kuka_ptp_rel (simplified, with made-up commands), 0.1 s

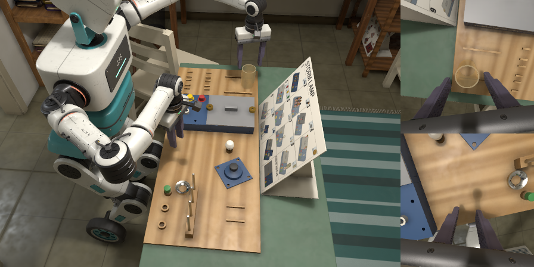R joints 102 39 -93 121 -80 89 -81, 360 -126 93, 0 1 -100, -29 -96 -1, 37. L joints 108 38 -106 67 105 -91 -42, 571 297 122, 0 0 -100, -93 -36 0, 75. Torso joints 255. Base. Camera 604 -866 1049, -13 63 -77, 98 19 -2

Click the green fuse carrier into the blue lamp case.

R: PTP_REL {A1 0.44, A2 4.92, A3 -1.00, A4 1.19, A5 -0.39, A6 0.08, A7 -3.77}
L: PTP_REL {A1 0.10, A2 -0.04, A3 0.03, A4 -0.08, A5 0.04, A6 -0.13, A7 -0.03}
SET_torso({t1 -1.2})
